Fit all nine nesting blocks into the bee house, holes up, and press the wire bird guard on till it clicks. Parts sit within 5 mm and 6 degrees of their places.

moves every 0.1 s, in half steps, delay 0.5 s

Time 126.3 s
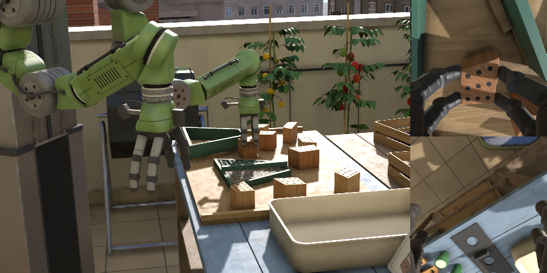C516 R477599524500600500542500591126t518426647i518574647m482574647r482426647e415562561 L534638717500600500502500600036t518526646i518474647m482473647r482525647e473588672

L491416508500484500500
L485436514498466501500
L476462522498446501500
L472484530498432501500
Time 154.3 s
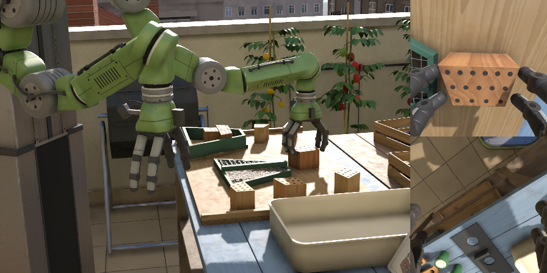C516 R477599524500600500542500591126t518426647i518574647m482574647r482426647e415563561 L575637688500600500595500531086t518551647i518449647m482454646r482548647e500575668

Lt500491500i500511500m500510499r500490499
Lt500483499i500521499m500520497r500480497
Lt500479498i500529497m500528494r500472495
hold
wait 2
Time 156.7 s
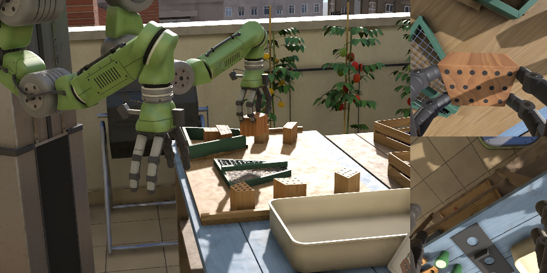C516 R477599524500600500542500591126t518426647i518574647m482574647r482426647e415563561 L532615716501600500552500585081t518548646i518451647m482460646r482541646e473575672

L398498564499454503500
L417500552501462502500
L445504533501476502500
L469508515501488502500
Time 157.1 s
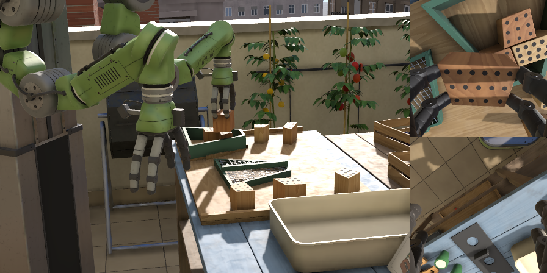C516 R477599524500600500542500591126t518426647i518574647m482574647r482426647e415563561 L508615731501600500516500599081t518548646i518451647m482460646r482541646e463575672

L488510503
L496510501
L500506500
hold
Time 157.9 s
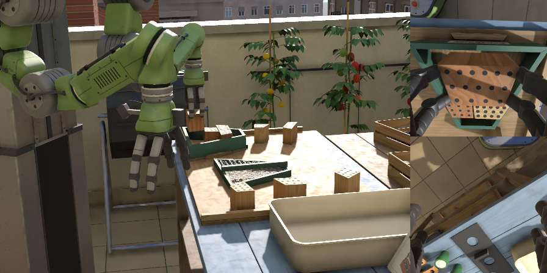C516 R477599524500600500542500591126t518426647i518574647m482574647r482426647e415563561 L490618743500600500486500599081t518548646i518451647m482460646r482541646e459575676

L499500498502500499500
L499506496
L499512496
L499514498
L500512500
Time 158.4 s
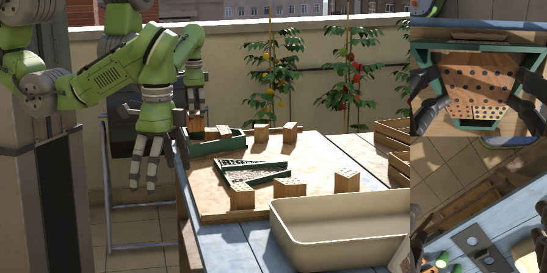C516 R477599524500600500542500591126t518426647i518574647m482574647r482426647e415563561 L490618743500600500486500599081t518548646i518451647m482460646r482541646e459575676

L500512500
L500518500
L499526498
L499532498
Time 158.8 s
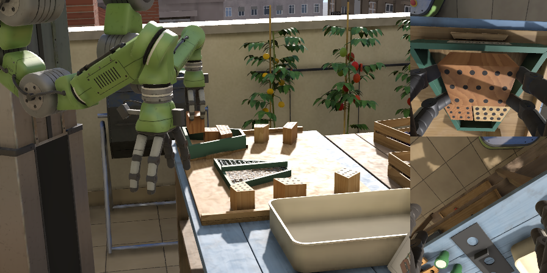C516 R477599524500600500542500591126t518426647i518574647m482574647r482426647e415563561 L490620743500600500486500599081t518548646i518451647m482460646r482541646e459577675

L499536498
L497536499
L496532498502500499500
L496524498
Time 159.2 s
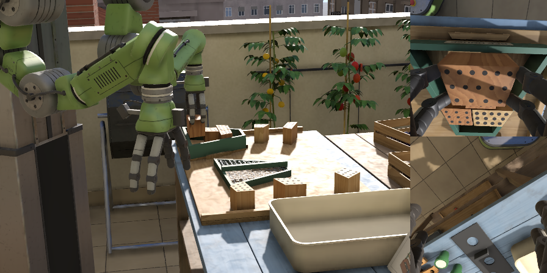C516 R477599524500600500542500591126t518426647i518574647m482574647r482426647e415563561 L490624743500600500486500599081t518548646i518451647m482460646r482541646e459579674

L497514499
L497506499
hold
hold
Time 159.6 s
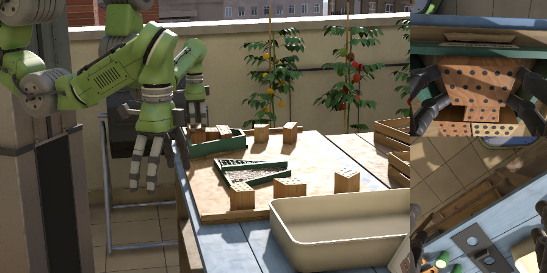C516 R477599524500600500542500591126t518426647i518574647m482574647r482426647e415563561 L490632743500600500486500599081t518548646i518451647m482460646r482541646e459582673

Lt500491500i500514500m500514499r500487499
L497498499t500499500i500500501m500500501r500499500
Lt500501500i500499500m500499500r500501500
L499498498t500502500i500499500m500499500r500501500
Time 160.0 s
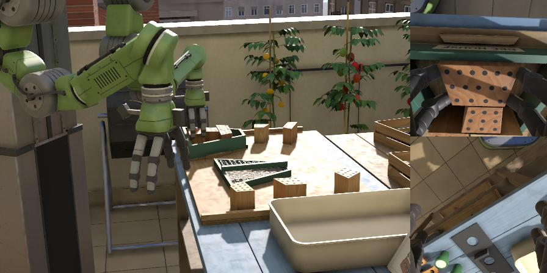C516 R477599524500600500542500591126t518426647i518574647m482574647r482426647e415563561 L490635743500600500486500599083t518549646i518450647m482459647r482542647e458582673

Lt500502500i500499500m500499500r500502500
Lt500502500i500498500m500498500r500502500
L497498499t500507500i500492500m500488500r500513500
Lt500509500i500490500m500484500r500515500
Lt500506500i500493500m500487500r500512500
L499496498i500498499
L499480498i500502499
L500464500
L498456501i500501500
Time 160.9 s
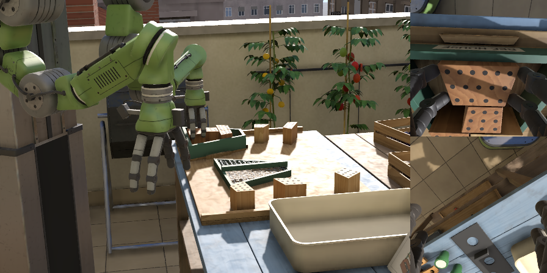C516 R477599524500600500542500591126t518426647i518574647m482574647r482426647e415563561 L490635743500600501486499599095t518555646i518444647m482451647r482550647e458582673

L497458499
L499472498
L499488498
hold
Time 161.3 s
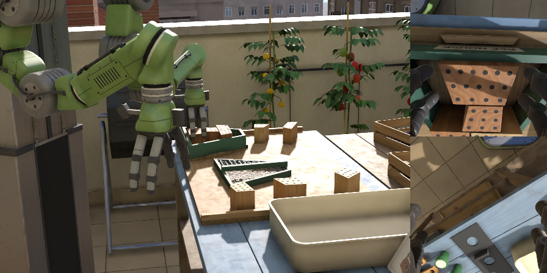C516 R477599524500600500542500591126t518426647i518574647m482574647r482426647e415563561 L490632743500600501486499599102t518559646i518441646m482442647r482558647e458581673

hold
hold
hold
hold
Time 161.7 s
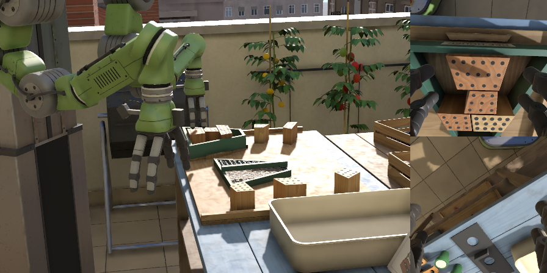C516 R477599524500600500542500591126t518426647i518574647m482574647r482426647e415563561 L490626743500600501486499599101t518559646i518442646m482442647r482558647e459579674

L499500498
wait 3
L504498495t500495500i500505500m500504500r500495500
L512498490499498498500
L532500472500496500500t500495500i500505500m500504500
L553500453500492500500i500505500m500504500r500495500
L577498435500488500500t500498500m500504500
L592498421499486498500t500498500m500504500
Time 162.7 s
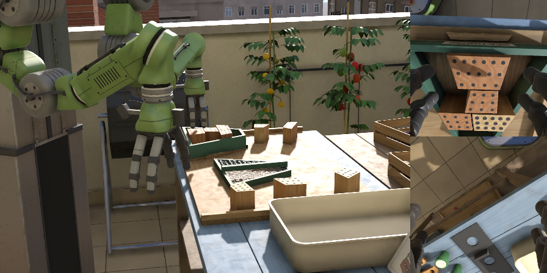C516 R477599524500600500542500591126t518426647i518574647m482574647r482426647e415563561 L490626743500600501486499599101t518559646i518442646m482442647r482558647e459579674

L598498412499486498500t500497500
L597500411499486498500t500497500i500508500m500507500r500493500
L596500409497486499500t500499500i500501500m500501500r500499500
L595500407497486499500t500497500i500506500m500506500r500494500
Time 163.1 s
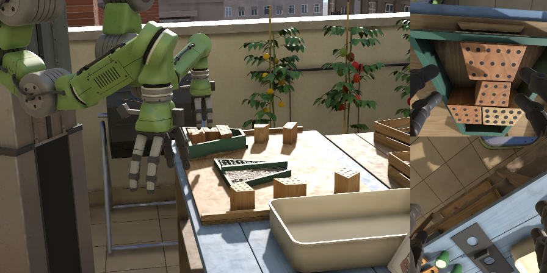C516 R477599524500600500542500591126t518426647i518574647m482574647r482426647e415563561 L499626736500600501481499598089t518553646i518448646m482447647r482552647e460578670

L595498407499486498500t500500501i500497500m500497500r500503500
L594498406499486498500t500501500i500497500
L591498402499484498500t500501500e549492492
L590498401499484498500
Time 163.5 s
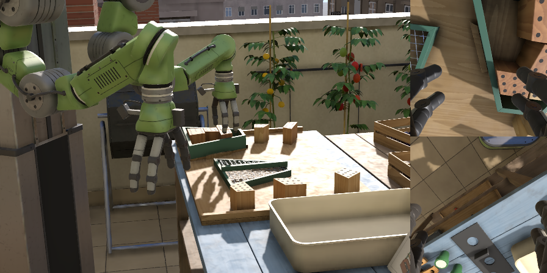C516 R477599524500600500542500591126t518426647i518574647m482574647r482426647e415563561 L520626718500600501471499596082t518550646i518453646m482452647r482548647e464576666

L588498400499486498500
L588496400497486499500
L585496399497486499500
L584496398499486498500
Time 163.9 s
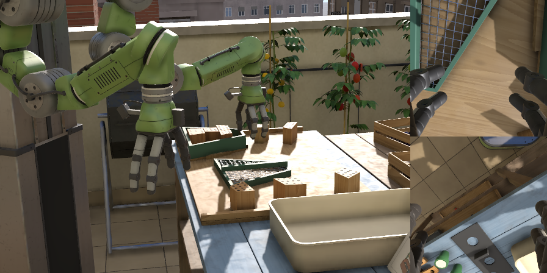C516 R477599524500600500542500591126t518426647i518574647m482574647r482426647e415563561 L540626698499600501461499592083t518550647i518451647m482451647r482549647e473574664

L583498396498486497500
L582498394498484497500
L581496393499484498500
L579496394499486498500
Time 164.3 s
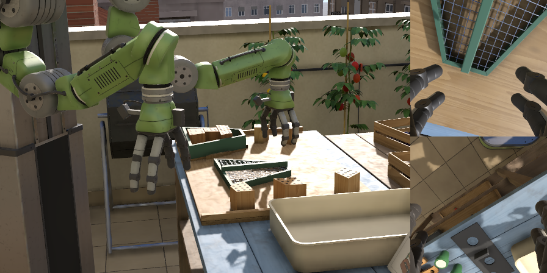C516 R477599524500600500542500591126t518426647i518574647m482574647r482426647e415563561 L559626677499600500452499587084t518550647i518450646m482450647r482550647e486570661

L572496398499488498500
L563498406499488498500
L549506428498490497500
L532514453498494497500
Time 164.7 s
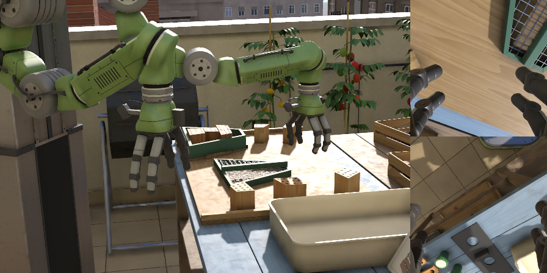C516 R477599524500600500542500591126t518426647i518574647m482574647r482426647e415563561 L577626655499600500442499582084t518550647i518450646m482450647r482550647e502563653

L513518480
L504514495499498498500
hold
L498500501
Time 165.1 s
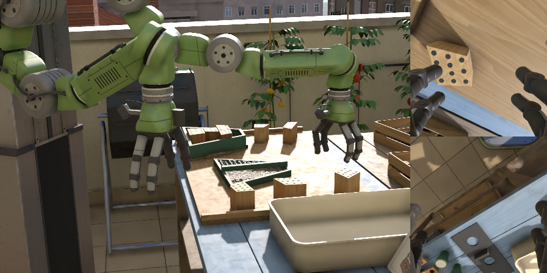C516 R477599524500600500542500591126t518426647i518574647m482574647r482426647e415563561 L591626634498600500435499576084t518550647i518450646m482450647r482550647e517553644

hold
L497498499
L497498499t500496500i500503500m500502500r500497500
L497504502502500499500t500493500i500505500m500504500r500495500
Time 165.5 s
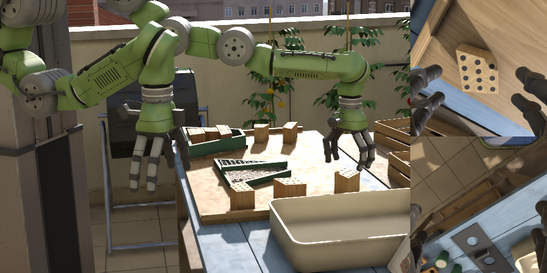C516 R477599524500600500542500591126t518426647i518574647m482574647r482426647e415563561 L595630630499600500433500574084t518550647i518450646m482450647r482550647e520551643

L497510502t500494500i500505500
L497522502t500497500i500505500m500505500r500495500
L497528502501500497500i500505500m500505500r500495500
L498524501i500505500m500505500r500495500
L497516499t500496500i500505500m500505500r500495500
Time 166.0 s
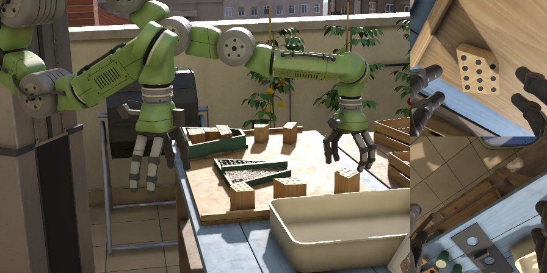C516 R477599524500600500542500591126t518426647i518574647m482574647r482426647e415563561 L595630630499600499433500574081t518548647i518451646m482451647r482549647e520551643

L497506499t500495500i500505500m500505500r500495500
Lt500495500i500505500m500505500r500495500
Lt500495500i500505500m500505500r500495500
Lt500495500i500505500m500505500r500495500
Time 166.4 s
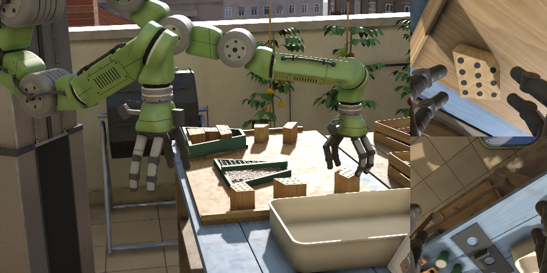C516 R477599524500600500542500591126t518426647i518574647m482574647r482426647e415563561 L595636630500600500433500574071t518544647i518457646m482456647r482543647e521553642

Lt500495500i500505500m500505500r500495500
Lt500495500i500500501m500505500r500500499
Lt500495500i500499500m500505500r500501500
Lt500497499i500505499m500505499r500495499
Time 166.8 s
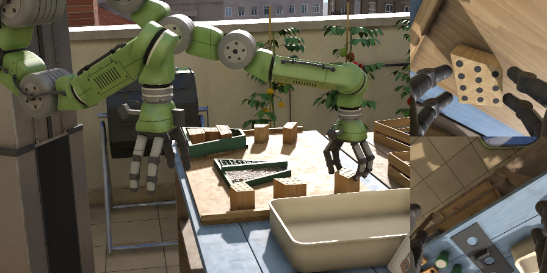C516 R477599524500600500542500591126t518426647i518574647m482574647r482426647e415563561 L595637630501600500433500574060t518539647i518463646m482462647r482538647e521553642

Lt500491498i500517496m500514497r500484497
Lt500484496i500526493m500524493r500475494
Lt500482495i500528492m500526492r500473493
Li500526493r500474493
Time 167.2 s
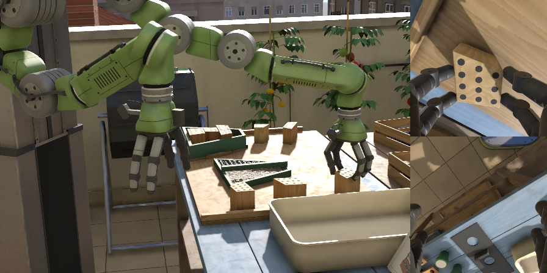C516 R477599524500600500542500591126t518426647i518574647m482574647r482426647e415563561 L595637630501600500433500574053t518534647i518465647m482466647r482535647e521553642

L496496501
hold
L496496501
L497496502
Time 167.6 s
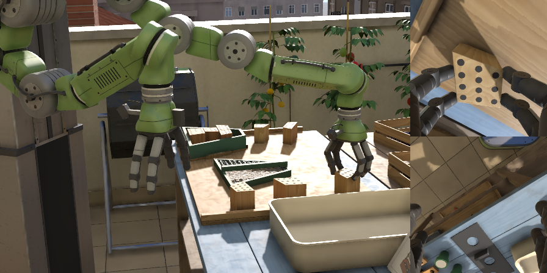C516 R477599524500600500542500591126t518426647i518574647m482574647r482426647e415563561 L595637630501600500433500574050t518532646i518467646m482468646r482534646e521553642

hold
hold
L496488501
L496472501
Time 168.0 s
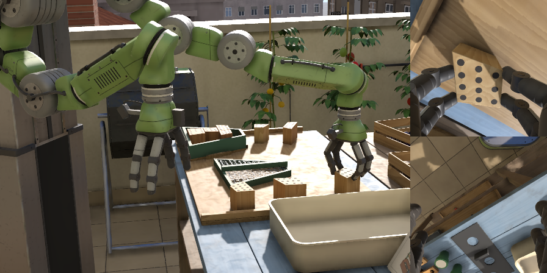C516 R477599524500600500542500591126t518426647i518574647m482574647r482426647e415563561 L595637630501600500433500574049t518532646i518467646m482468646r482533646e520553642

L496444501e493498500
L495420503500498500500
L487412513500488500500
L474420529501474502500
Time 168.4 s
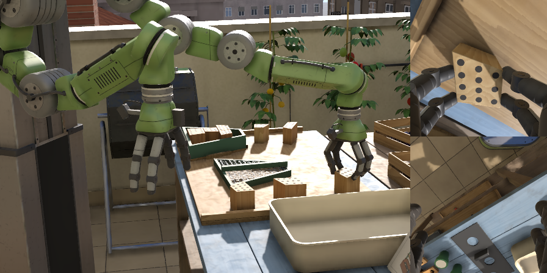C516 R477599524500600500542500591126t518426647i518574647m482574647r482426647e415563561 L595636630501600500433500574049t518532646i518467646m482468646r482533646e520553643

L454446554501454502500
L438474574499434503500
L426492589499422503500
L422496596501416502500
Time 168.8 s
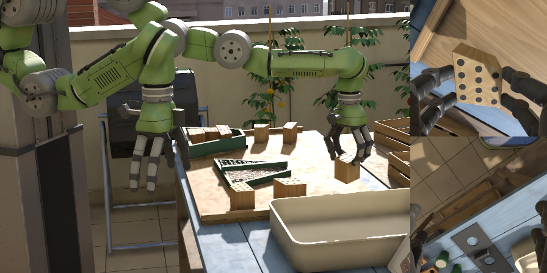C516 R477599524500600500542500591126t518426647i518574647m482574647r482426647e415563561 L594622631501600500431501572049t518532646i518467646m482468646r482533646e517552644

L419500596501414502500
L419500596501412502500
L419500596499412503500
L419500596499412503500e436508530
